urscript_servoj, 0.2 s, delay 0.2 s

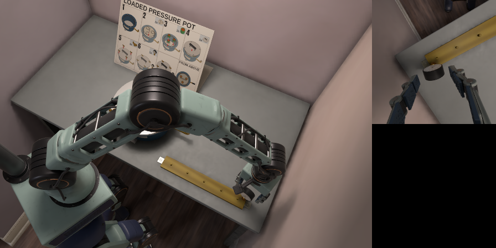R joints 29 44 -11 92 12 45 -55, 460 -328 109, 0 1 -100, -16 99 1, 68. Torso joints 402. Camera 124 -408 1072, 30 37 -88, 78 -62 0
servoj([0.5137, 0.7677, -0.1980, 1.6085, 0.2011, 0.7893, -0.9644])
rq_move(129)
set_torso([0.402])

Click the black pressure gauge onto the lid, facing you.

servoj([0.5259, 0.8225, -0.1826, 1.6097, 0.2085, 0.7296, -0.9787])
